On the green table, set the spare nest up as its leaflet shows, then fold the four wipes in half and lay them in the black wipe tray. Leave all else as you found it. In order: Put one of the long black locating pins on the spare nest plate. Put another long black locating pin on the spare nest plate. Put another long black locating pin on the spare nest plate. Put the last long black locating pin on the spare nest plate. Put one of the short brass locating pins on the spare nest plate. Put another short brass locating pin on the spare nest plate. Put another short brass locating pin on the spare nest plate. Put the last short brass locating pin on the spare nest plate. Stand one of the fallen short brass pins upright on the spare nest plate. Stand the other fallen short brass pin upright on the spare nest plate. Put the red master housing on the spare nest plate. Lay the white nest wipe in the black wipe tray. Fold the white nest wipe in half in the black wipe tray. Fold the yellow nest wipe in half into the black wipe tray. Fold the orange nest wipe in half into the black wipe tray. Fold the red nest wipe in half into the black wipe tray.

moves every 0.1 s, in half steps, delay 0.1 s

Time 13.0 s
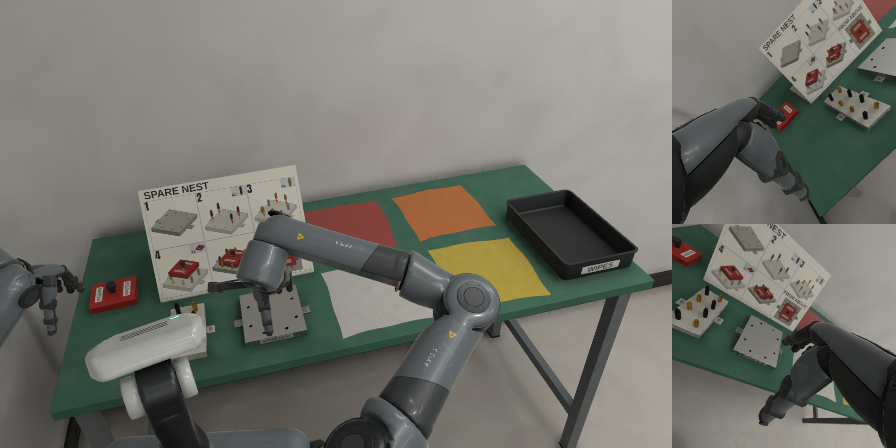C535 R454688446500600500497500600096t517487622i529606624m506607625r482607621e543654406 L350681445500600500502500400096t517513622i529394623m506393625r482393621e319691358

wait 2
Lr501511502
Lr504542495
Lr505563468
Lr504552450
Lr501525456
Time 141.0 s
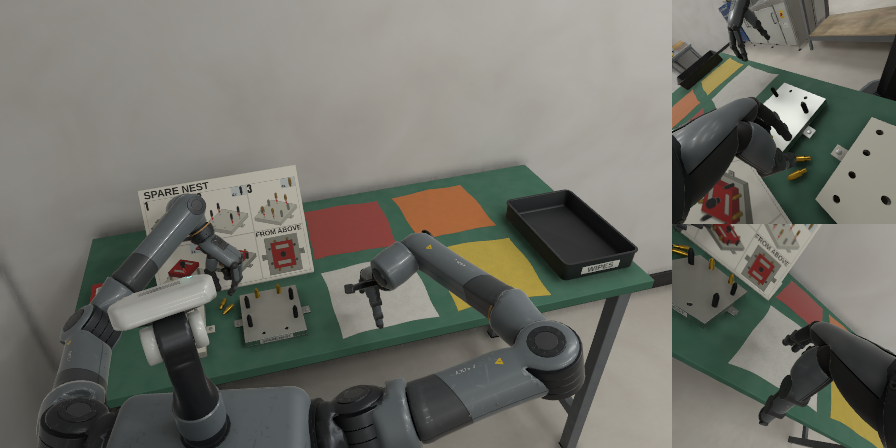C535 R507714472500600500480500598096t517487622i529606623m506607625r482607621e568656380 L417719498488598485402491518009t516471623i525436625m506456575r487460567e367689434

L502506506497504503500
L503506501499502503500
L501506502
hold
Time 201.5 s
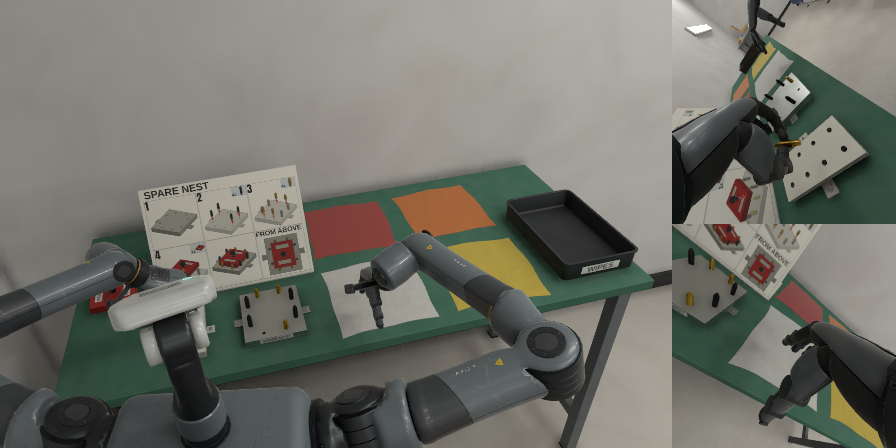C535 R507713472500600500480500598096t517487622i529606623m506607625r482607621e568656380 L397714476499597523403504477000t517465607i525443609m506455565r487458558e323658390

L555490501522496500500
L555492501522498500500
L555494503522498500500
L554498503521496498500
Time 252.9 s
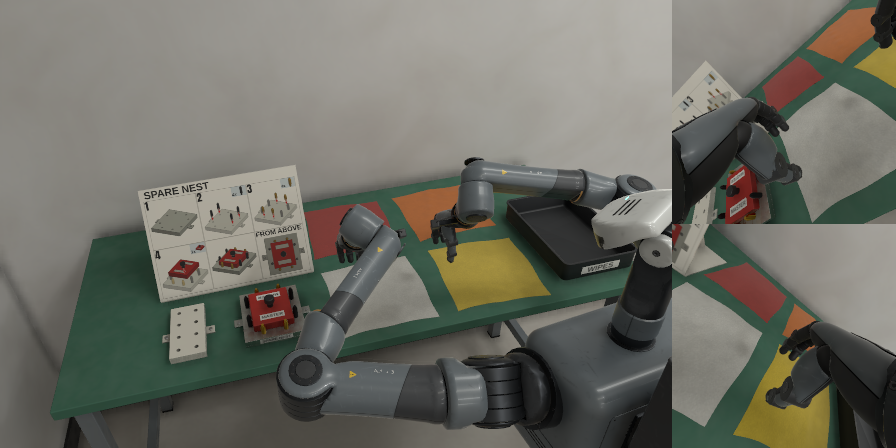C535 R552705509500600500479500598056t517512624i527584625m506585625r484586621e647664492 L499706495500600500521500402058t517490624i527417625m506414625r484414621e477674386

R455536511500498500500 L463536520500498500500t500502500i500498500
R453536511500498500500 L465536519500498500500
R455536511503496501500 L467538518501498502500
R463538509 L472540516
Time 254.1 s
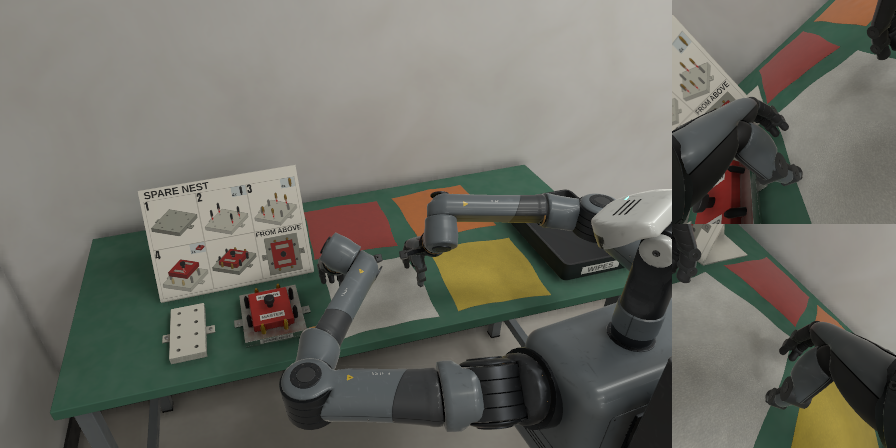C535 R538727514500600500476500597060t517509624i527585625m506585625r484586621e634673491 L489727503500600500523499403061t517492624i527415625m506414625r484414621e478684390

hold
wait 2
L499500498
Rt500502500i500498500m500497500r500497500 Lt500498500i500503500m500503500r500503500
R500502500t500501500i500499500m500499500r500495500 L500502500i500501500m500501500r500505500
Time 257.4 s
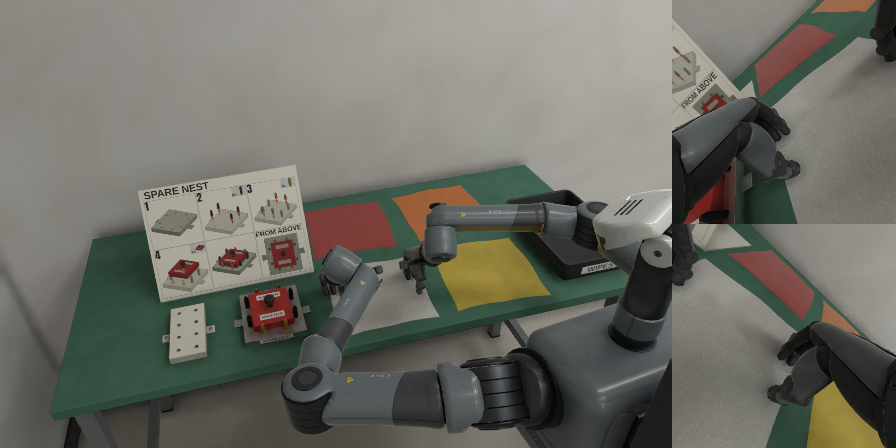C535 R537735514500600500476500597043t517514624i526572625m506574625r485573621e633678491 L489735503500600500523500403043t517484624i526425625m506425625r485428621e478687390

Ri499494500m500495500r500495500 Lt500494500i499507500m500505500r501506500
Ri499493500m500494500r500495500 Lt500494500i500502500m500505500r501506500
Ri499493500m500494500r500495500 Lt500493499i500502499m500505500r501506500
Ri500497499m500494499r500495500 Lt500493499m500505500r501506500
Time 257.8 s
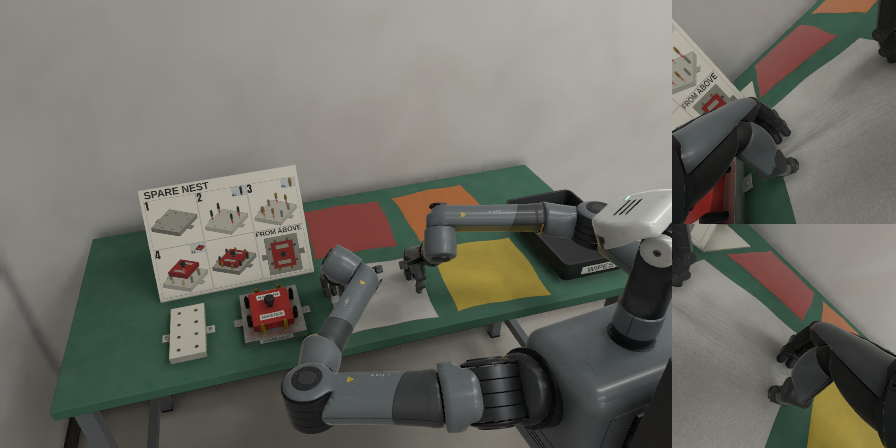C535 R537735515499600501476499597038t517515623i525568626m506569625r486567621e633678491 L489735503500600501523501403033t516479624i526427626m506431625r486435621e478687390

Rm500494500r500494500 Lt500494500m500505500r501506500
R501506497m500495500r500494500 Lt500495500i500502500m500506500r501506500
Rm500495500r501494500 Lt500495500i500501500r501506499
Rm500494500r501494500 L497506499t500493500m500506500r501506499
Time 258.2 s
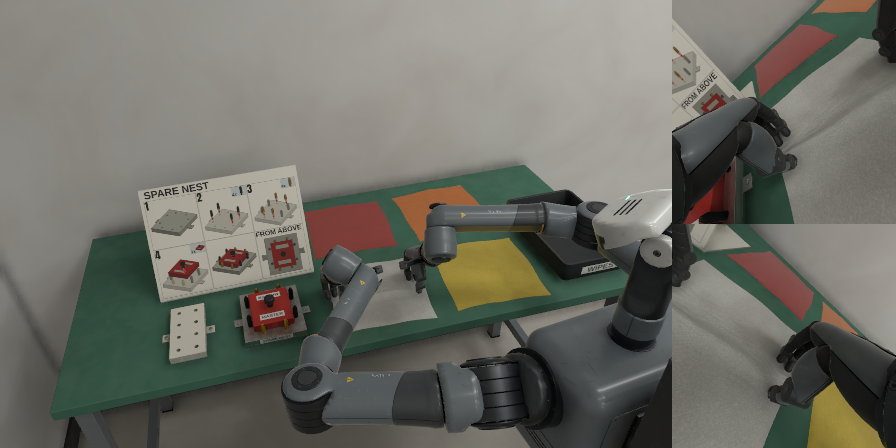C535 R537735514500600501476499597033t517515623i525567625m506561625r486559621e634678491 L489735503500600500523500403025t516473624i526428625m506437625r487444621e478687390

Rr501494500 L498506501m500506500r501506500
Rt500504501m500499500r500500499 Lt500492499m500506499
Rt501512499i500495499m500498498 Lt501491499m500507499r500504500
Rt501520497i499491497m500495497r500502500 Lt501492499m500502499
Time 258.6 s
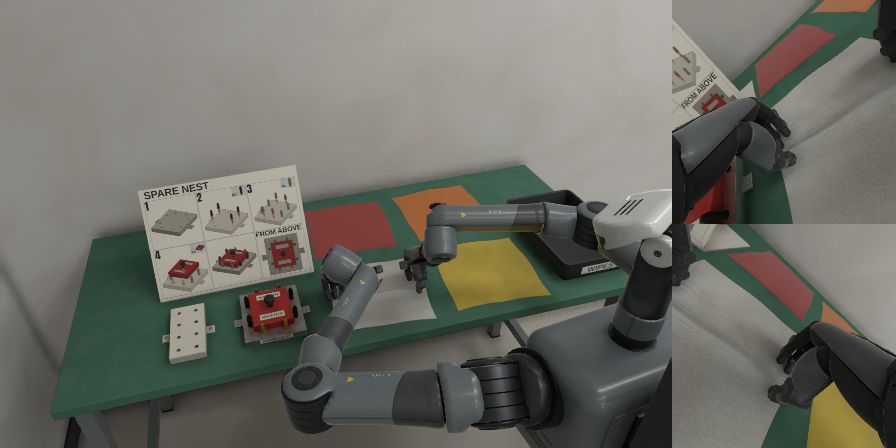C535 R537735515500600501476499597031t517515623i525565625m506558625r487554621e633678491 L489735503500600500523500403019t516470624i526428625m506441625r487450621e478687390

Rt502523495i499488496m500493497r500499500 Lt501496499i500502500m500501500r500495500
R499504503t501517496i499491497m500494498 Lt501489497i499506499m500502499r499491500
Rt501510498i499494499m500495499r500497500 Lt502483494i499510498m500505498
Ri500496500m500496500r500496500 Lt502481493i499512497m500506497
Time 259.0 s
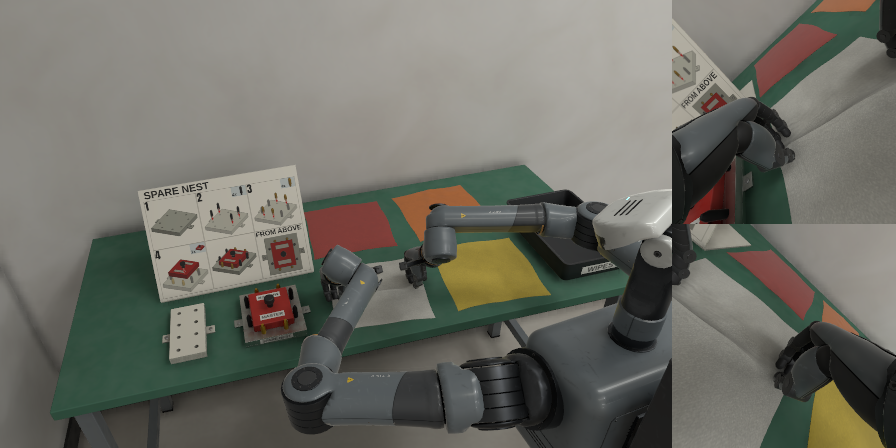C535 R537735514500600500476500597000t518539619i524553621m506551622r487554621e633678491 L489735503500600500523500403007t517461623i526430625m506446624r487445621e478687390

Rt500504499i500496500m500496500r500496500 Lr500499500
Rt500505499i500494499m500496500r500496500
Rt500506499i499494499m500495500r500496500 Lm500506498r500501500
Rt501507498i499494498
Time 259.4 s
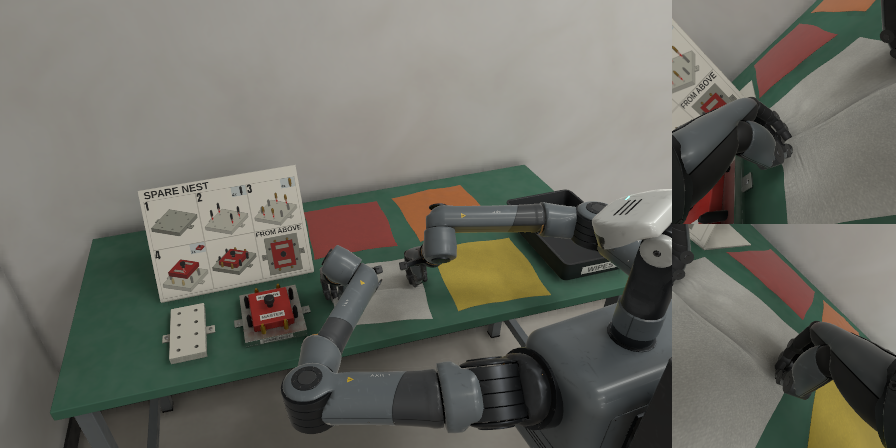C535 R537735514500600500476500597000t518540620i524551622m506548622r487550621e633678491 L489735503500600500523500403000t517457621i525438623m506445624r487443621e478687390

Rt501509498i499493498m500495499 L499504498
Rt501509497i499492498
Li500504499
Rt501510496i499491497m500496498
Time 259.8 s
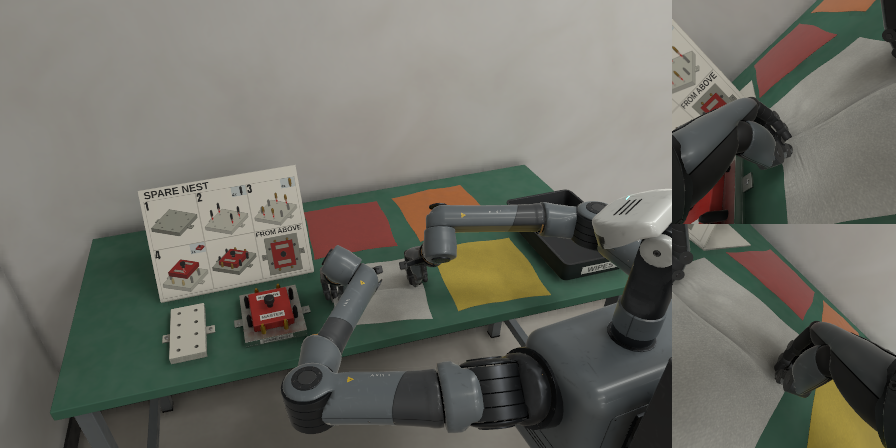C535 R537735514500600500476500597000t517540621i524550623m506545623r487548621e633678491 L489735503500600500523500403000t517457621i525438623m506445624r487444621e478687390

R499500498t501507497i500495498m500500499r500503501 L498502501t501491496i500502499m500504498r500498500
R500496500t500493502i501511502m500516503r499513502 L498498501t500508501i501493501m500491501r499489501
R500494500t500476503i502523502m500531503r497530501 L499496498t499526503i502483502m500482501r498477501
R500492500t499471503i503527502m500531502r497532500 L500492500t499533503i502480502m500477501r498481500
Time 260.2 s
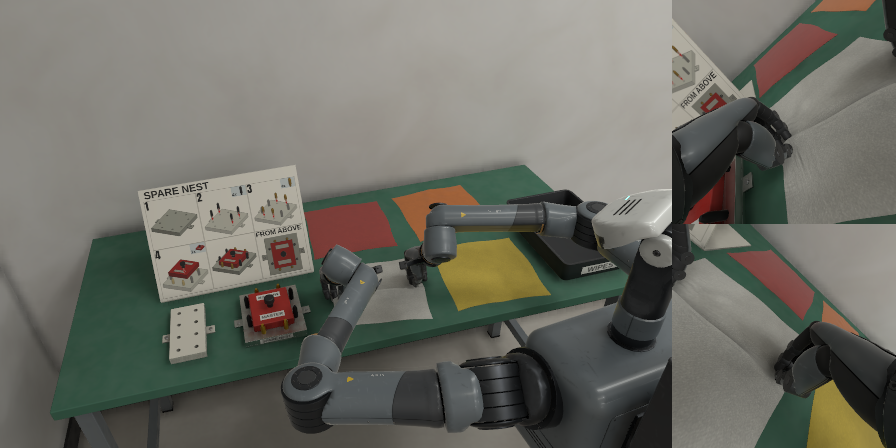C535 R537734514500600500476500597010t517533622i525559625m506559626r486561623e634677491 L488735503500600500523500403014t517464623i526431624m506438625r486433622e478687390

R500494500i502522500m500521499r498521499 Lt499526501
R501496502i501514499m500514498r499510499 L501496502m500487499r499491499
Rm500507499
Rr500502499
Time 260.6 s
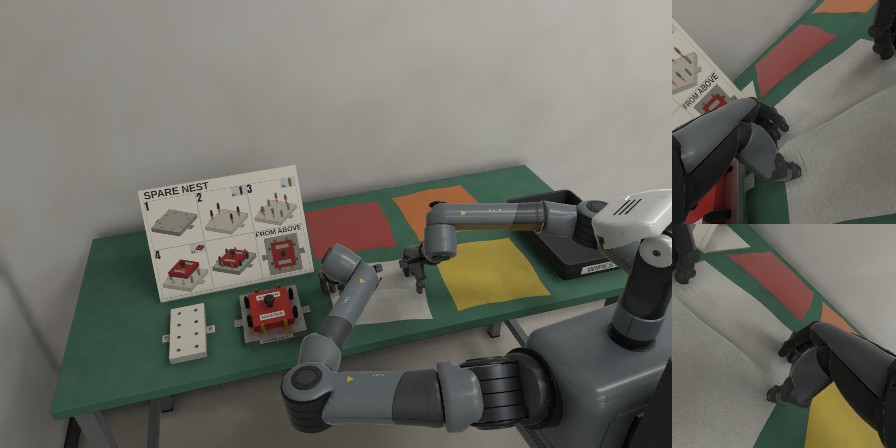C535 R537734514500600500476500597055t516511624i527581625m506582625r484582622e634677491 L489734503500600500523500403055t516489624i527417625m506419625r484419621e478686390

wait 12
R499500498
hold
R500500500
hold
hold
R499500498t501502500i500499500m500499500r500499500 L501500502t501498500r500504500
Rt501507500i500497500m500498500 L500500504t501493500i500503500m500501500
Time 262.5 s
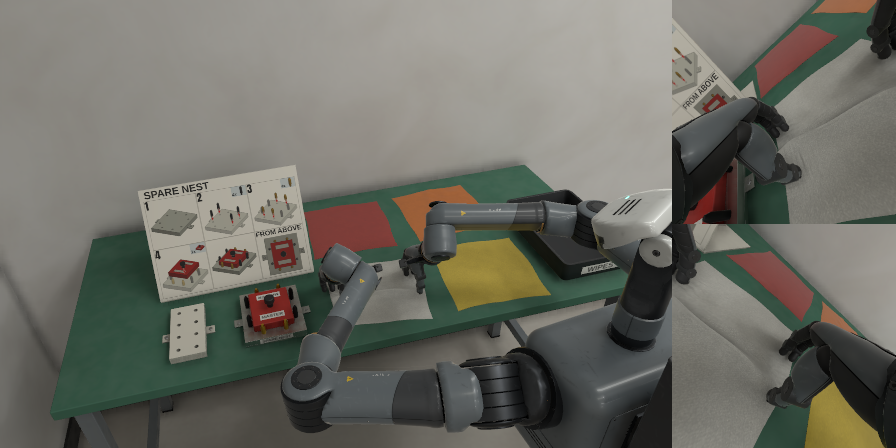C535 R537734514500600500476500597057t516510624i527583625m506584625r484584621e633677491 L489734503500600500523500403057t516490624i527417625m506417624r484416621e478686390

R498502496t500502500i500499500m500499500 L500500511t500496500i500502500m500502500r500502500
R498504494498502501500t500499500 L500500515t500496500m500501500r500501500
R498506496 L498502516t500490499i500506500m500504500r500501500
R499508498 L499504513t500499500i500501500m500501500
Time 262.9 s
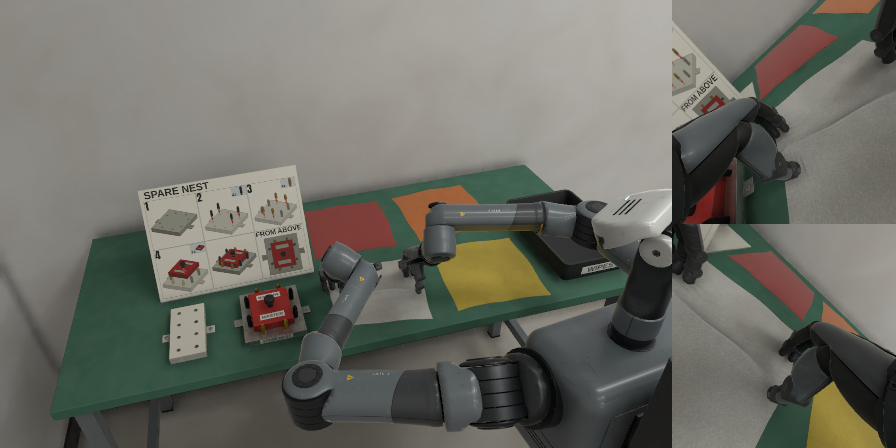C535 R537734513500600500476500597053t517513624i527582625m506583625r484583621e633677490 L489734505500600500523500403051t517485624i527419625m506418624r484419621e478687392

R499510498 L499510507t500494500i500505500m500503500
R499512498 L501512502t500506500i500499500m500501500
Rt500499500 L499514498500498500500t500505500
R499514498 L499516498
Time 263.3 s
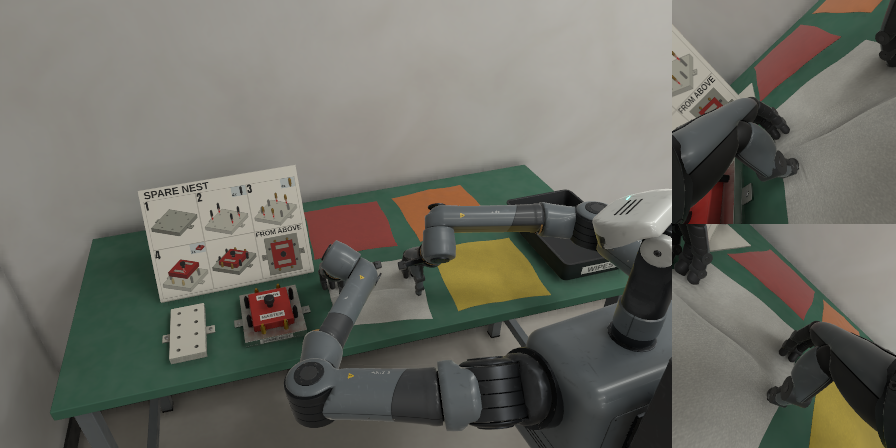C535 R537735513499600500477500597054t517512624i527582625m506583624r484583621e633678490 L488735507500600500523500403043t517480623i526422625m506420624r484420621e479689394

Rm500499500 Li500498500
R497514499499498498500t501498500 Lt500504500
hold
Rt501497500 Lt500505501
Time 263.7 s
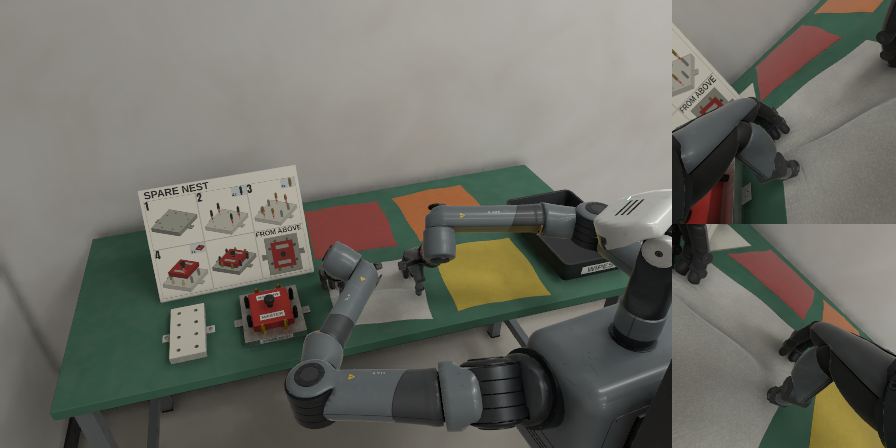C535 R537735513500600500477500597055t517512624i527582625m506583624r484583621e632678490 L488735507500600501524501403046t517483623i526422625m506420624r484420621e479689394

Rt500501500i500497500m500497501r500497500 Lt500500501i500502500m500503500r500503500
Rt500504500i500495500m500495500r500495500 Lt500497500i500505500m500505500r500505500
Lt500496500
Rt500505500i500495500m500499500r500495500 L497516499m500505500r500505500
Ri500495500m500501500r500495500 Li500501500m500505500r500505500
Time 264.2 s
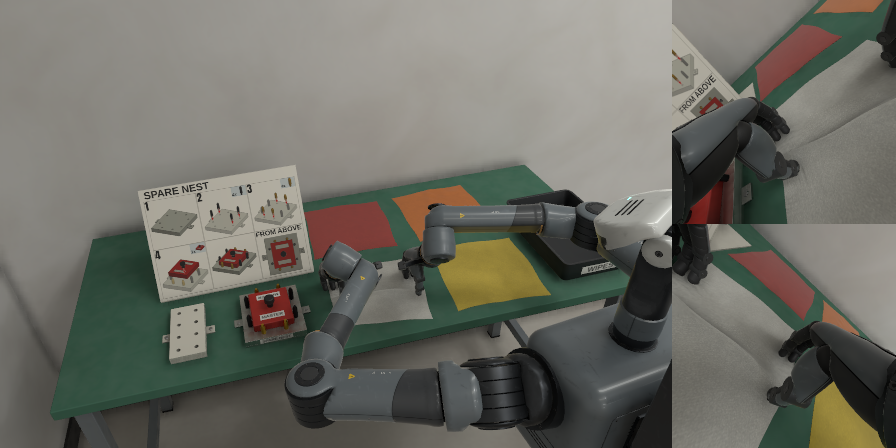C535 R537735513500600500477500597053t516512624i527580625m506582624r485579621e632678490 L488735507500600501524501403043t516483623i526423625m506424624r485424621e479689394

Rm500501500r500495500 Lt500495500r500505500
Rt501501500i500499500r500499500 Lm500505500r500505500
Rt501510499i500494499m500497500 Li500501500m500505500r500505500
Rt502519497i499489498m500494499 Lt500495500i500501500m500505500r500505500
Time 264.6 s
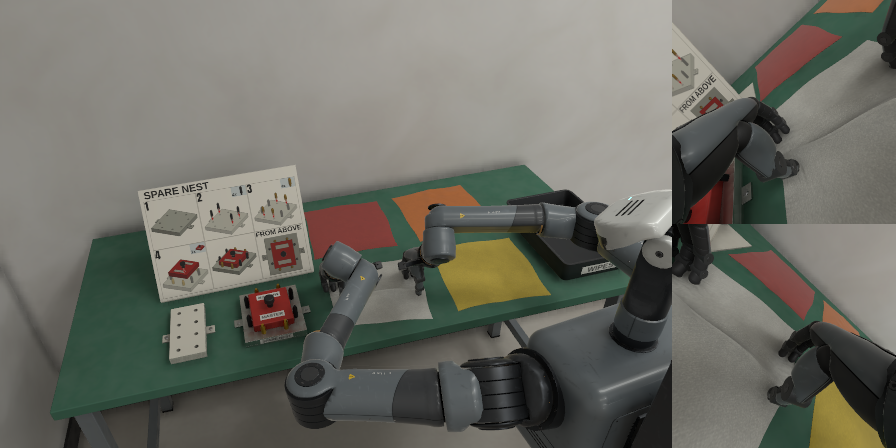C535 R537735513500600500477500597052t516513624i527580625m506582624r485574621e632678490 L489735507500600501524501403040t516482624i526422625m506429624r485430621e479689394

Rt502525496i499485498m500492499 Lt500494500m500505500r500505500
R501514502t502524495i499488498m500490499r500498500 L498516501i500501500m500505500r500505500
Rt502517496i499491499m500489499r500495500 Lt500493500m500505500r500505500
Rt501509498i499493499m500488500r501493500 Lm500505500r500505500
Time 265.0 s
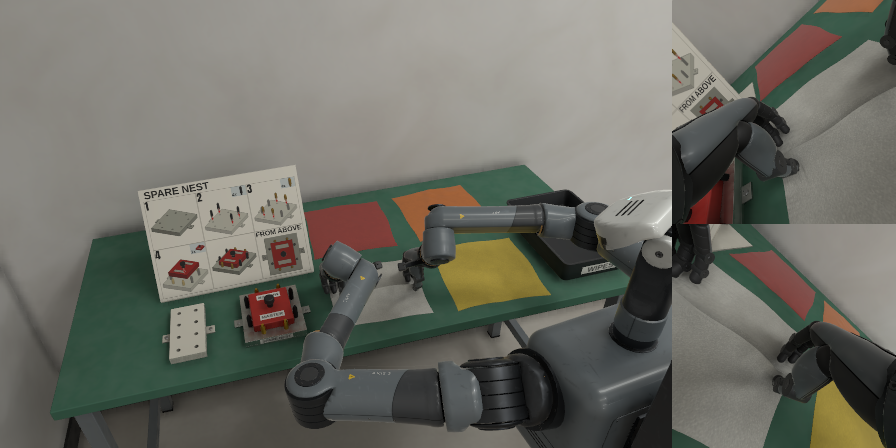C535 R536735513500600500476500597023t518534620i525566623m506579623r485575621e632678490 L489735507500600500524500403037t517481624i526422625m506436624r486436621e479689394

Rt500506499i500494499m500488499r501493500 Lt500492499m500505500r500505500
Rt500504499i500495499m500489499r501494500 Lt500491499m500505500r500505500
Rt500505499i500495499m500490499r500495500 Lt500490499i500501500m500505500r500505500
Ri500496499m500491499r500496500 Lm500505500r500505500
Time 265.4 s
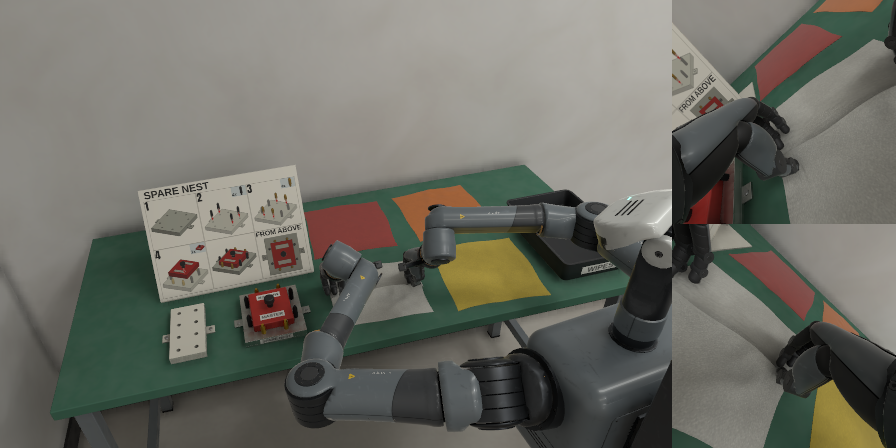C535 R537735513500600501476499597004t518544618i525558622m506570623r486566621e633678490 L489735507500600500524500403032t516481624i526421625m506442625r487443621e479689394

Rt500504499i500496499m500492499r500496500 Lt500490499m500505500r500506500
Rt501505498i500495499m500493499r500496500 Lt501489499m500505500r501506500
Ri500494499m500494499 Lm500506500r500505500
Rt501505498r500498500 Lt501490499m500500499
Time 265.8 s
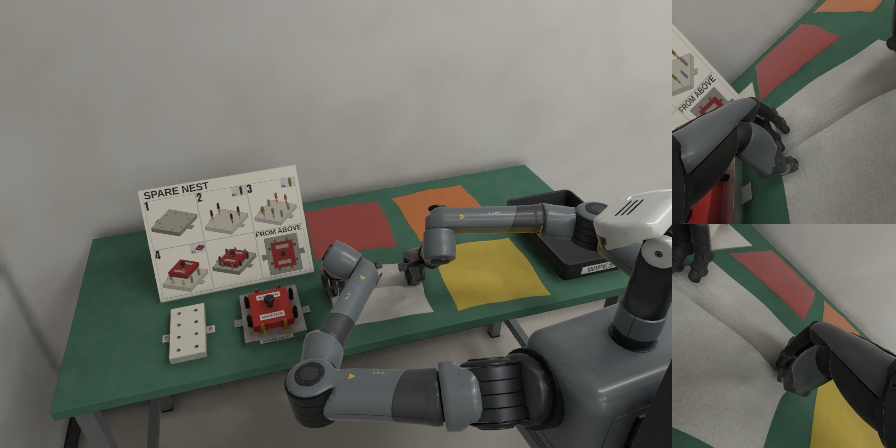C535 R537735513500600500476500597000t518546618i524556622m506564622r486561621e633678490 L489735507500600500524500403026t516477624i526422625m506447625r487450621e479689394

Rt501506498i499494498m500495500r500498500 Lt501491499
R499510498t501507498i499493498m500497500r500497500 L498516496
Rt501507498i499492498m500497500 L497516497t500493500
Rt501507498i499491498r500498500 Lt500493500
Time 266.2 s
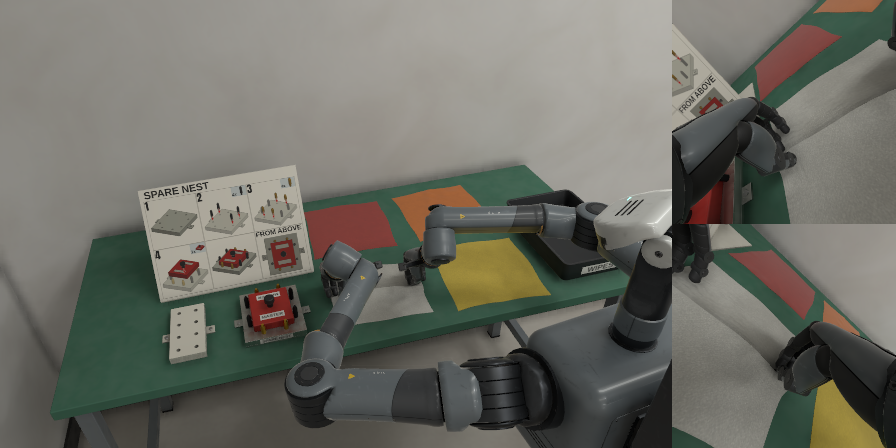C535 R537735513500600500476500597000t518547618i524556622m506559622r486558621e633678490 L489735507500600500524500403021t517471624i526421625m506447624r487452621e479689394

Rt501508497m500498500r500498500 Lt500492500
Rt502509497i499490497m500498500r500497500 Lt500491499
Ri499489496m500497500 L496518502t500490499
Rt499492504i500504501m500500502r500496500 Lt500489499
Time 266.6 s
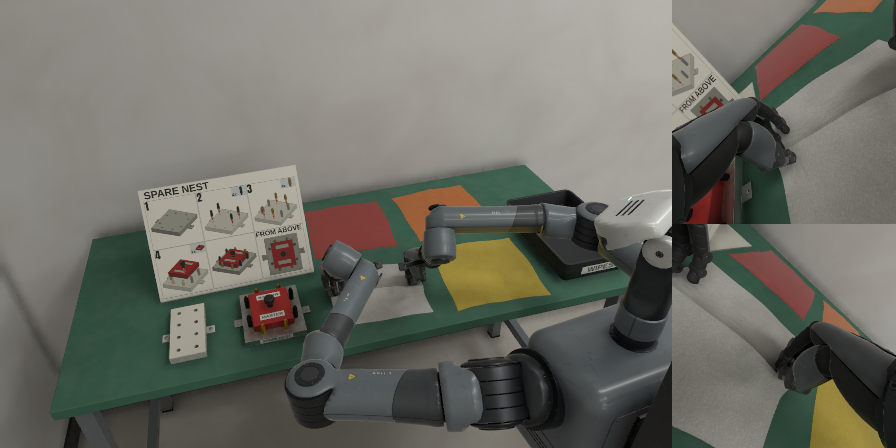C535 R537735513499600500476500597000t517547619i524556624m506557622r487556621e633678490 L489735507500600500524500403018t517469625i526422625m506446624r487452621e479689394

Rt499493504m500499502r500495500 Lt500488499
Rt500495504m500498502r500495500 Lt500486498r500501500
Rt500499502m500496501r500495500 Lt501484496i500505500m500502500r499489500
R497504503500500500500t500501501m500501500 L495506504t502475491i499510498m500505498
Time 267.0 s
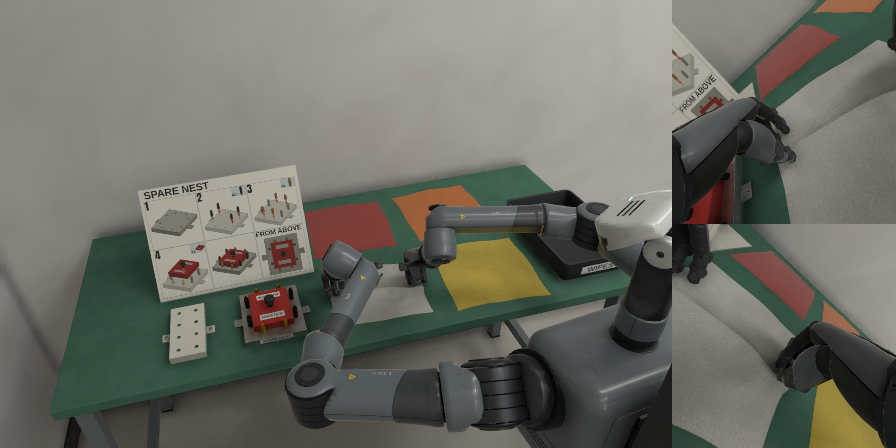C535 R537735513499600500476499597000t517543622i525558624m506556624r487550621e633678490 L489735507500600500524500403016t516466626i526422625m506446624r487452621e479689394

Rt500503501 Lt504467487i499515497m500507497r499491500
Rt500503499i500498499m500498499r500503500 L498504505t503475489i499512497m500507497r500498500
Rt502512495i499493498m500494499 Lt501485493
Rt504521490i499488496m500491497 Li500505499
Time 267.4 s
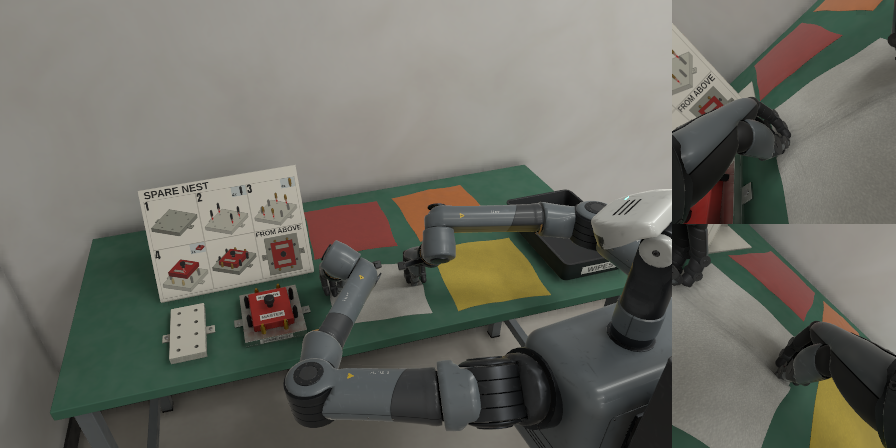C535 R536735513499600500476499597000t516543624i525559624m506556624r487548621e633678490 L488735507500600500524500403000t519443619i525433623m506450623r486442621e479689394

R499504503t504521490i499489496m500492497r500501500 L500500500
R500498500 L500494500i500506499m500505498
R500490500t503518491 L500486500t501490495
R500482500 L500480500
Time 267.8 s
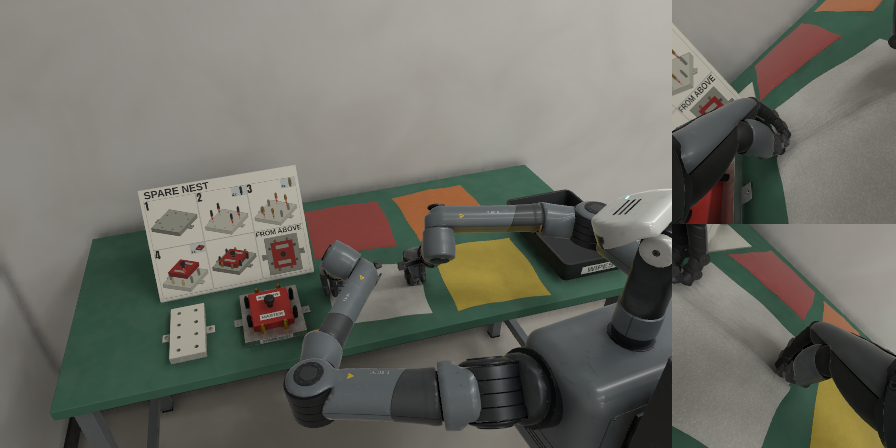C535 R536735513500600500476500597000t517548622i524556624m506553624r487551621e633678490 L488735507500600500524500403000t519443619i525433623m506450623r486443621e479689394

R500478500 L500478500t501489495m500505498r500501500
R500476500 L502478499
R500478500 L500478500t501493495
R500482500t503517492r500501500 L500482500t500500499i500502500m500503499
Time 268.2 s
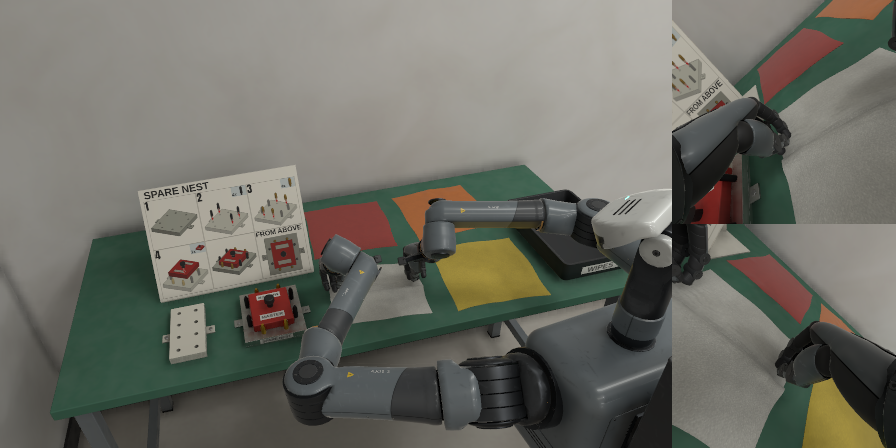C535 R536730514499600500476499597000t517548622i524556624m506553624r487551621e633675491 L489730507500600500524500403000t519442619i525433624m506451624r487443621e479687394

R500488500t502508496i500495498m500496498 L500486500t498509502i500497501m500501500
R500494500t500500499i500500501m500499499 Lt498511503i500495501m500499501
Rt500497500i500502501m500500501
Rm500500501 Li500498500
